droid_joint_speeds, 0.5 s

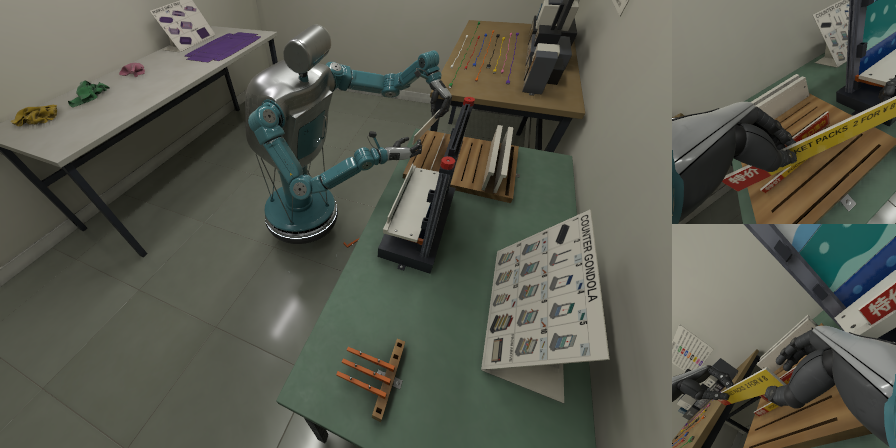R joints 57 12 -36 97 -132 32 -102, 655 65 889, 5 100 -1, 100 -5 -4, 36, tips 15 21 124, 24 72 125, 6 73 125. L joints 84 43 -27 92 63 -91 34, 666 272 910, -1 -35 -94, -100 1 1, 0, tips 14 -39 124, 24 -54 126, 6 -54 125. Torso joints 98. Base. Camera 1044 -985 1600, -41 53 -74, 82 56 -5

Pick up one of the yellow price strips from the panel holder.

[0.06, -0.29, -0.06, -0.21, -0.27, -0.03, 0.07, 0.63, 0.000, 0.000, 0.000, 0.000, 0.000, 0.000, 0.000, 0.000, 0.000, 0.00, 0.00, 0.00, 0.00, 0.00, 0.00, 0.00, 1.00, 0.000, 0.000, 0.000, 0.000, 0.000, 0.000, 0.000, 0.000, 0.000, -0.001, 0.000, 0.000, 0.000]
